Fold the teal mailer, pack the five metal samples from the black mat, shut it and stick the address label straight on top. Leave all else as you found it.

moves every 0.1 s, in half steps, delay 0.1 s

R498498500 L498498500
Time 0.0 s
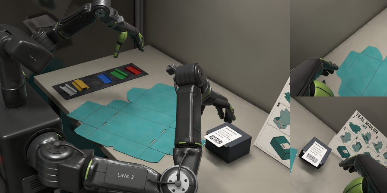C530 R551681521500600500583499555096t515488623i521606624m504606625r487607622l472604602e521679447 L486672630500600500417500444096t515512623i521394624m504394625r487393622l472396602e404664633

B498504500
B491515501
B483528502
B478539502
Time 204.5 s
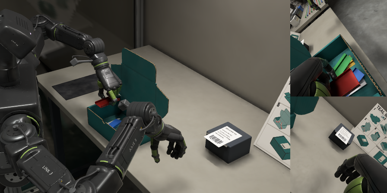C530 R517701507500600500577500564036t515521624i521573625m504573625r487573622l473575609e465673425 L469717602499600500439499580023t517479607i517429607m507455563r490458556l478459551e400661671

L513504485
Lt499490497r500499500
hold
hold
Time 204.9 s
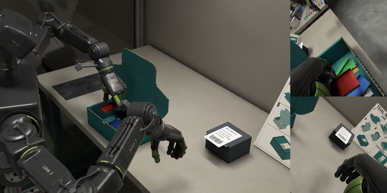C530 R517701507500600500577500564036t515521624i521573625m504573625r487573622l473575609e465672425 L470718600500600500439500580022t516479607i517429607m507455563r490458556l478459551e402660670

hold
L500498502
L500500504
hold
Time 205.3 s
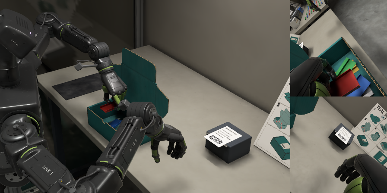C530 R517701507500600500577500564036t515521624i521573625m504573625r487573622l473575609e465672425 L471718600500600500439500579022t515479607i517429607m507455563r490458556l478459551e402660670

hold
hold
L498532500
L498566500
L498570498
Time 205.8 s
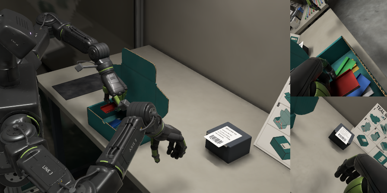C530 R517701507500600500577500564036t515521624i521573625m504573625r487573622l473575609e465672425 L471723601500600500439500579022t515479607i517429607m507455563r490458556l478459551e403663671

L498556500
L498540500
L498528500t501493498i501507498
L500514500t500498499i500503499
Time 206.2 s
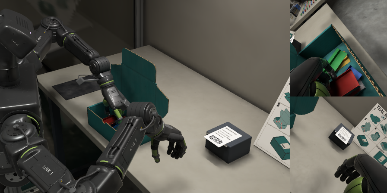C530 R517701507500600500577500564036t515521624i521573625m504573625r487573622l473575609e465672425 L471735601500600500439500579022t515479607i517429607m507455563r490458556l478459551e405666671

L498504500t500501500i500499500
Lt499503500i499497500
Lt497505501i499495501
Lt499506501i499493501m500501505r500501502l500500503
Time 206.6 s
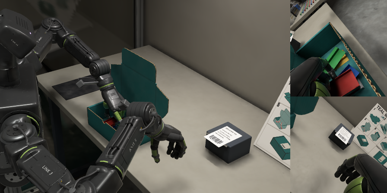C530 R517701507500600500577500564036t515521624i521573625m504573625r487573622l473575609e465672425 L471736600500600499439501579025t515480607i517427607m507455563r490458556l478459551e406666671

Lt501503500i499494501m500502507r500502506l500501503
Lm500502507r500500505l501502506
Li500498500m500500506r500500503
Lt501499500r500500502l500500503
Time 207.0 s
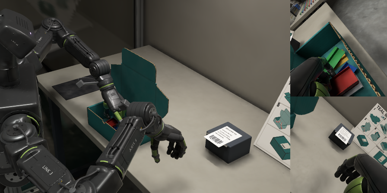C530 R517701507500600500577500564036t515521624i521573625m504573625r487573622l473575609e465672425 L471736600500600500439500579032t515485607i516420608m507457570r490459562l479460556e406666671

Lm499500503r500500502l500500502
Li500501500r500500502l500500502
Lm500500501r500500502
hold
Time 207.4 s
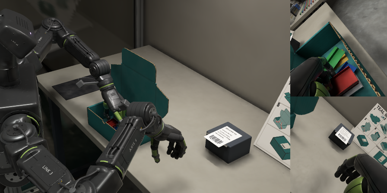C530 R517701507500600500577500564036t515521624i521573625m504573625r487573622l473575609e465672425 L471736600500600500439500579031t516484607i516419608m506457574r490459564l478461559e406666671

L500492500i500501500r500501501
L500476500i500501500r500501501
L498454502i500501500
L496432502
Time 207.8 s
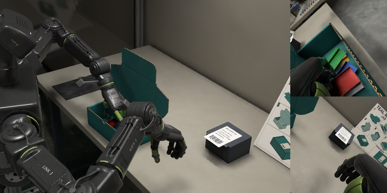C530 R517701507500600500577500564036t515521624i521573625m504573625r487573622l473575609e465672425 L471733601500600500439500579031t516484607i516421608m506456574r490460566l478461559e404665671

L492420503
L481424509496496498500
L467436518492492495500
L450448528491490491500
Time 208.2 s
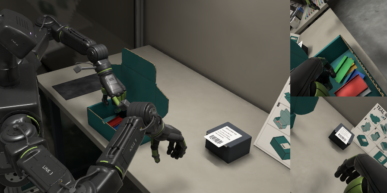C530 R517701507500600500577500564036t515521624i521573625m504573625r487573622l473575609e465672425 L469718602501600499438502579030t516484607i516421608m506456574r490460566l478461559e399664671

L435458535489488489500
L429464539487486489500
L437472534487486491500
L467486518
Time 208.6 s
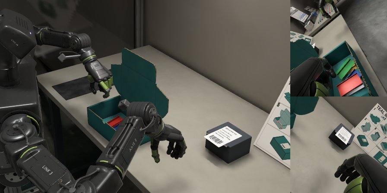C530 R517701507500600500577500564036t515521624i521573625m504573625r487573622l473575609e465673425 L455708609511599489431515571030t516484607i516421608m506456574r490460566l478461559e369679671

L492498503498498500500
hold
hold
hold
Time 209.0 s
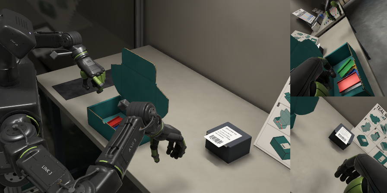C530 R517701507500600500577500564036t515521624i521573625m504573625r487573622l473575609e465672425 L452707610513598488430518569030t516484607i516421608m506456574r490460566l478461559e367680670

hold
L500498500t500501502i500498504m500500502r500500501
Lt501507511i500491513m499497518r500503508l500500502
Lt502516516i502481516m498478541r499495533l502503519
Lt499523512i503480511m498456544r497465552l498483543
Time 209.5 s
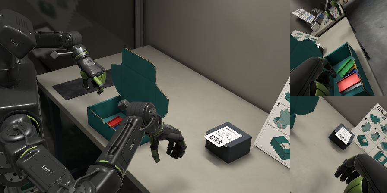C530 R517701507500600500577500564036t515521624i521573625m504573625r487573622l473575609e465672425 L452707610512598488430517569035t516486612i515417614m506457580r490461568l478461560e367680670

Lt500519504i505486503m499448529r498438543l493447543
Lt500511500m500460509r499447520l490438521
Lt499505499i502498499m500479500r500472502l496460500
Lm500491499r500487498l500484494
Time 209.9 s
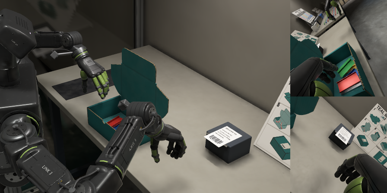C530 R517701507500600500577500564036t515521624i521573625m504573625r487573622l473575609e465672425 L452707610512598488430517569096t517510623i520397625m504403626r488407623l472414610e368680670

Lr500492499l501492496
L502498500
L504498500500502500500 B499499502
L508498501 B497499504
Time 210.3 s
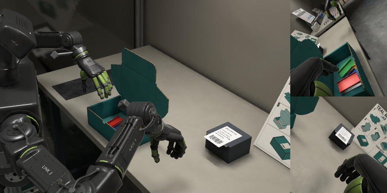C530 R517701507500600500577500564036t515521624i521573625m504573625r487573622l473575609e466672425 L452707611512598488430517569096t515512623i520398625m504394625r488394622l472396603e368680670

L510498499500502500500 B496499505
L512498499500502500500 B495498506
L518500501500504500500 B494497508
L522500500 B493497510
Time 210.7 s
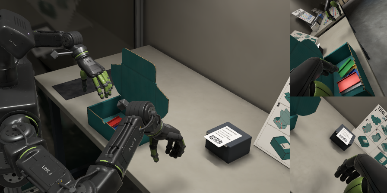C530 R516701508500600500576500565036t515521624i521573625m504573625r487573622l473575609e466672425 L452707611512598488430517569096t515512623i520398625m504394625r488393622l472396603e367677669

L526498500500504500500 B492497511
L528498502500504498500 B491496512
L530498500500506498500 B490495514
L532498498500506500500 B489495515
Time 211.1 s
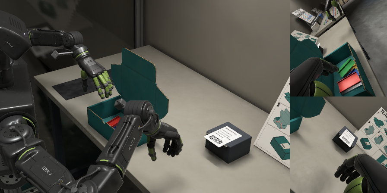C530 R513701510500600500574500568036t515521624i521573625m504573625r487573622l473575609e467672426 L453707611512598488430518569096t515512623i520398625m504394625r488393622l472396603e365673667

L536498501500506500500 B488495516
L538498503500506500500e540472503 B487495517
L540498501500508500500 B487494518
L542498501502508498500 B486494519
